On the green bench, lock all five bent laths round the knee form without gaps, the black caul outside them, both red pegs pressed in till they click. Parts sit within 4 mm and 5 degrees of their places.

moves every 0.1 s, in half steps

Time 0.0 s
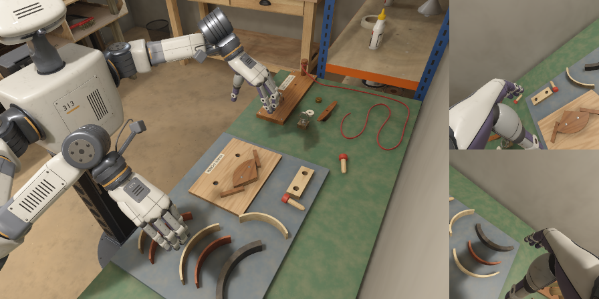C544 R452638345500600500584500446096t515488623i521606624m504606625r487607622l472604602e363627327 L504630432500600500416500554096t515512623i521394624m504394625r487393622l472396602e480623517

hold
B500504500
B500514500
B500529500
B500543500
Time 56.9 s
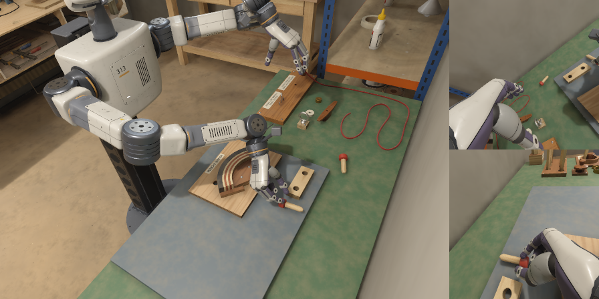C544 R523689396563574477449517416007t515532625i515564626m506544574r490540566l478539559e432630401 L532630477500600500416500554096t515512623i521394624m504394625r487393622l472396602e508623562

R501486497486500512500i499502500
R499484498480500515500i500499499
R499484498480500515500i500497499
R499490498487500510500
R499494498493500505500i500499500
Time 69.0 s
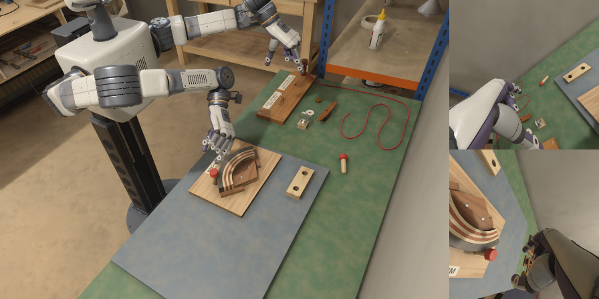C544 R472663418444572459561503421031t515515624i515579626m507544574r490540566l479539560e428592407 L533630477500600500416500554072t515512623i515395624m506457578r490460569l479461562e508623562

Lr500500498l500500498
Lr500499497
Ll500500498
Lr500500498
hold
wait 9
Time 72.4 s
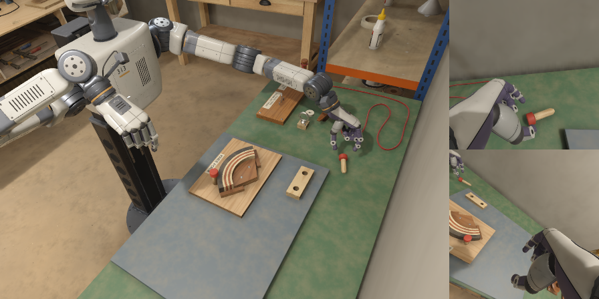C544 R436626395500600500584500446031t515515624i515579626m507544574r490540566l479539560e342601373 L580690441492591460402500519030t515484624i515422625m506456574r490459566l478461560e504649528

hold
hold
hold
hold
L502522499t500494500i500505500
L502542499
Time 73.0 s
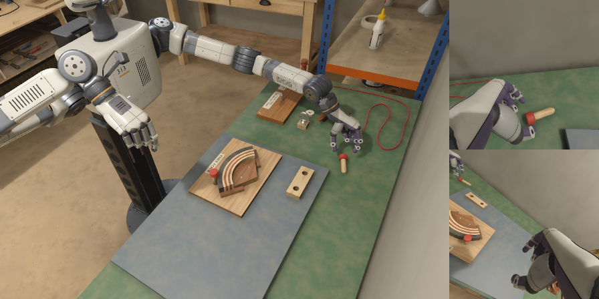C544 R436626395500600500584500446031t515515624i515579626m507544574r490540566l479539560e342601373 L580691441493591460402501519029t515484624i515422625m506456574r490459566l478461560e504650527

L501550497
L501538497t500496500i500504500
L499522498t500496500i500504500
Li500504500
L500502500t500496500i500504500
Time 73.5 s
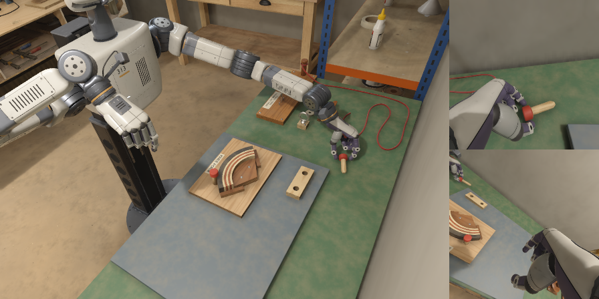C544 R436626395500600500584500446031t515515624i515579626m507544574r490540566l479539560e342601373 L580699440492591460402500519018t515476624i515429625m506457574r490459566l478461560e502653525

Lt500496500i500504500
Lt500496500i500504500
Lt500496500i500504500
Lt500496500i500504500
L500486500t500496499i500504499
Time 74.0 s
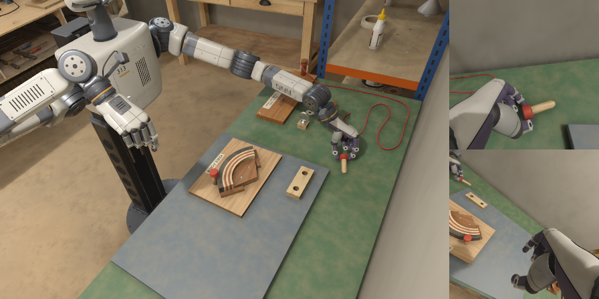C544 R436626395500600500584500446031t515515624i515579626m507544574r490540566l479539560e342601373 L580699441493591460402500519013t515472625i515432626m506457574r490459566l478461560e502653525

L500464500t501487496i502513496m500500498r500500498l501500498
L494438500502504499500t502478492i503522492m500500497r500500497e514472518
L479418502507506495500t503476491i504524491m500500497l501500497
L460418501514512488500t502476491m500500497r500500497
L441434502522516480500m500500497r500500497l501500498
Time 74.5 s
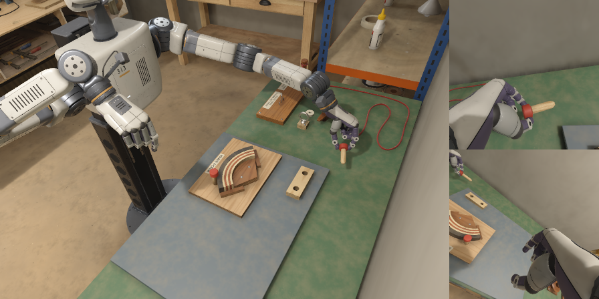C544 R436626395500600500584500446031t515515624i515579626m507544574r490540566l479539560e342601373 L576685441495593464403503523009t515470624i516434625m506456571r490460563l479460557e505648531

L430452502527520476500t502477492m500500497l500500498
L425460502529522475500i503524491m500500497r500500497l500500498
L425464502529522475500
L425464502527522476500m500500497r500500497l500499498
L424464503529522475500
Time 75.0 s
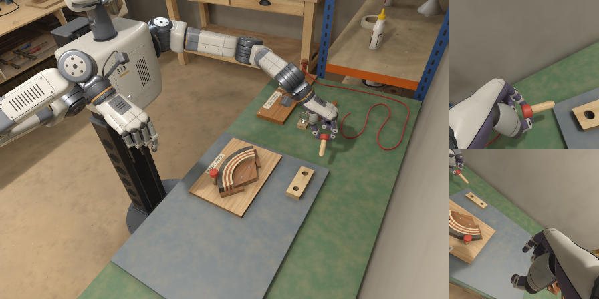C544 R436626395500600500584500446031t515515624i515579626m507544574r490540566l479539560e342601373 L559675442511598486410516541009t515470624i515434625m506456566r490460559l479460554e507645538

L424464503529522475500m500500497r500499498l500499498e506474510
L421466502529522475500e507470506
L422470504529522475500
L422474504529522475500m500499499r499499499l500499499
L419478502529522475500
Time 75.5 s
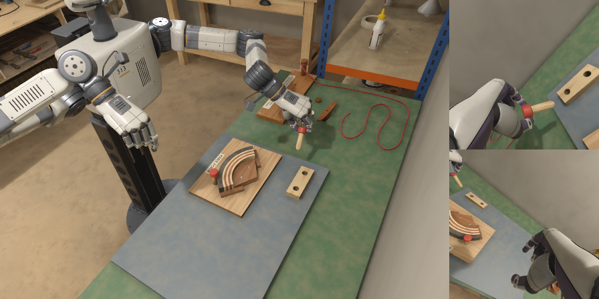C544 R436626395500600500584500446031t515515624i515579626m507544574r490540566l479539560e342601373 L542667444531595505424522561010t515470624i515434625m506456563r490459557l478459552e508639539

L417482503529522475500
L415486504529522475500r500499499
L415490504529522475500e501478480
L413494505529520475500e500476472
L410500506529520475500e497480465
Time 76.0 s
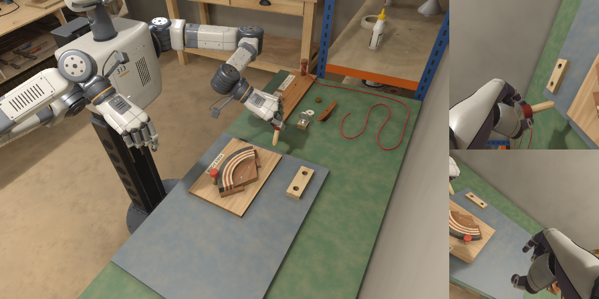C544 R436626395500600500584500446031t515515624i515579626m507544574r490540566l479539560e342601373 L522663446553583519441520578010t515470624i515434625m506455563r490458556l478458551e509634535

L408504507529520475500e494486457
L407506505529522475500e492488454
L408508507529522475500e490486448
L410508506529522475500e485486441
L411508508529520475500e484486440
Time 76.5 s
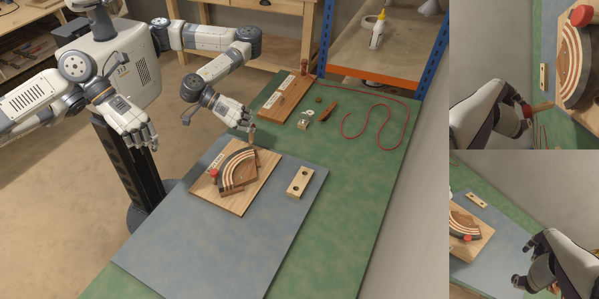C544 R436626395500600500584500446031t515515624i515579626m507544574r490540566l479539560e342601373 L501664448573564525460510591010t515470624i515434625m506455563r490458556l478458551e506631524

L423516507523518478500e481494443
L442530506517512484500e484506455
L467532503511508491500
L486520502
hold
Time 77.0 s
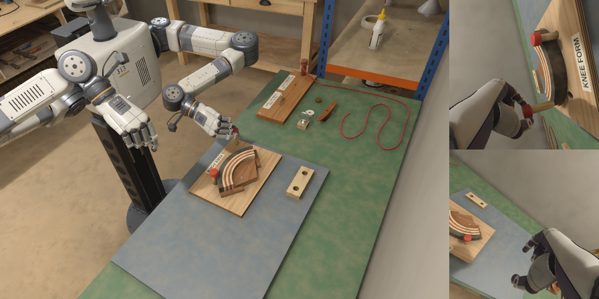C544 R436626395500600500584500446031t515515624i515579626m507544574r490540566l479539560e342601373 L489669449582551525470502595010t515470624i515434625m506455563r490458556l478458551e503631514

hold
hold
L503518497498500505500
L507538495496500510500
L509550494
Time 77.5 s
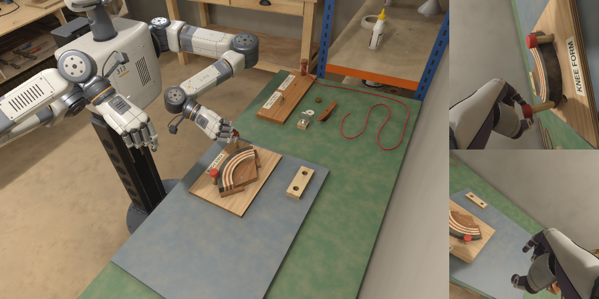C544 R436626395500600500584500446031t515515624i515579626m507544574r490540566l479539560e342601373 L489673448580555524470502595010t515470624i515434625m506455563r490458556l478458551e503634515

L507548495
L503538497
L499532498
L500518500
hold
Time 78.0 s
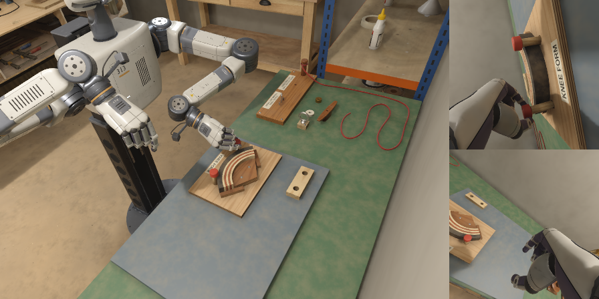C544 R436626395500600500584500446031t515515624i515579626m507544574r490540566l479539560e342601373 L490681448580555524470502595010t515470624i515434625m506455563r490458556l478458551e503639516

hold
hold
L500512500t503469487i506532486
L498520501t504467485i507534484e499504498
L499528503t505466485i507535484e496506495
L500526504
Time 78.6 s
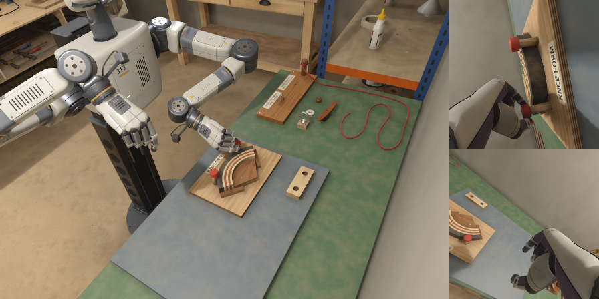C544 R435626395500600500584500446031t515515624i515579626m507544574r490540566l479539560e342601373 L489682448580555523470503595009t513469623i515434625m506455563r490458556l478458551e503639515

L500524504503500501500
L501518504
hold
Lt507466484
L501508504
L501502504
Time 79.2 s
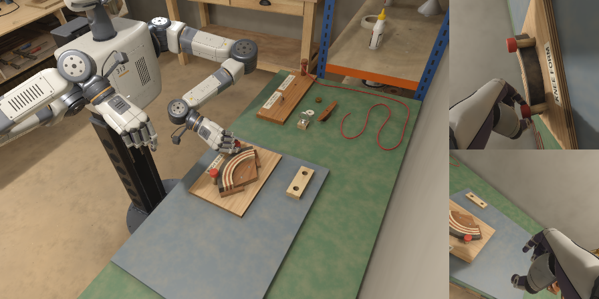C544 R435626395500600500584500446031t515515624i515579626m507544574r490540566l479539560e342601373 L489684448580555523470504595009t512468623i515433625m506455563r490458556l478458551e502640515

hold
hold
hold
L503500501t505469487i506533486
L503498501t504474490i505528489r500499499
L503498501t503478492i504525491
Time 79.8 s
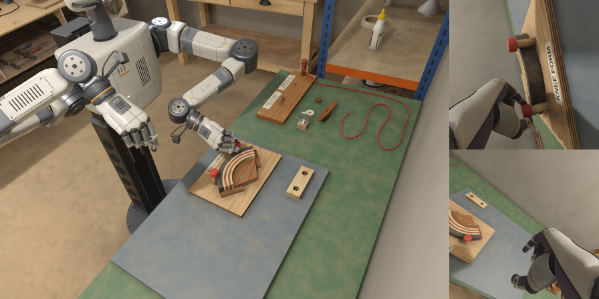C544 R436626395500600500584500446031t515515624i515579626m507544574r490540566l479539560e342601373 L489683448580555524470502595009t514469624i515434625m506455563r490457556l478458551e503639515

Lt502480493i503522493
Lt502482494i504520494
Lt501484495i503518495
Lt501485495i503517495
Lt500492498i501509498
L500502500t499500500i499500500
L500492500t500502500i500498500
L501474502t500504500i500496500
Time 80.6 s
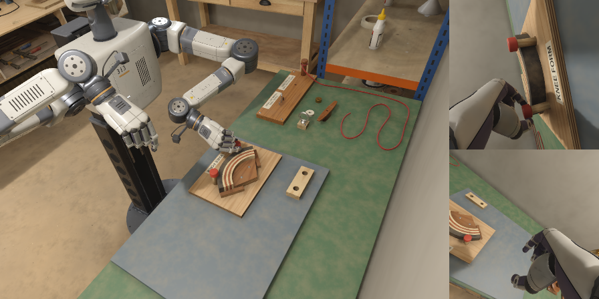C544 R436626395500600500584500446031t515515624i515579626m507544574r490540566l479539560e342601373 L489682448580555524470502595013t514471624i515431625m506455563r490457556l478458551e503639515

L497448499t500512500i500490500m500501503r500501502l500501501
L490426497t501514500i500488500m500500506r500504503l500500503
L480414493t501510500i500493500m500500506r500501505l500501504e496456480
L470406490m500500506r500501504e493450473
L468410489i500501500m500500505r500500507l501502505e488430464
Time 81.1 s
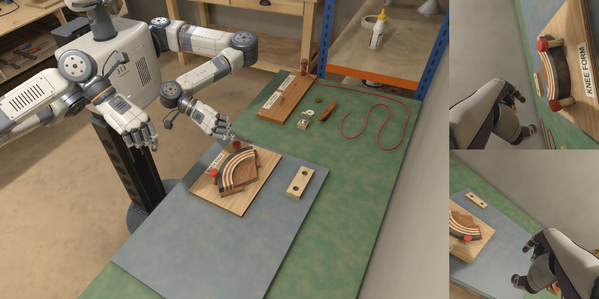C544 R436626395500600500584500446031t515515624i515579626m507544574r490540566l479539560e342601373 L486664447580555524470502595031t515484624i515421625m506456570r490459561l478459555e503631513

L468418489m500501504r500501505e485412467
L475440493m500500503r500500504e487416477
L486470497l500500502
Lm500500501r500500501
hold
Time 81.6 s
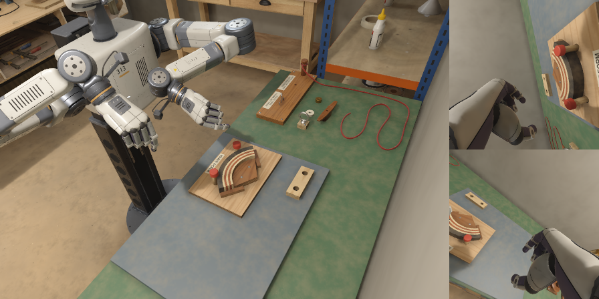C544 R436626395500600500584500446031t515515624i515579626m507544574r490540566l479539560e342601373 L481653445580555524470502595031t515485624i515421625m506456574r490460566l478461560e500617508

hold
hold
hold
hold
hold
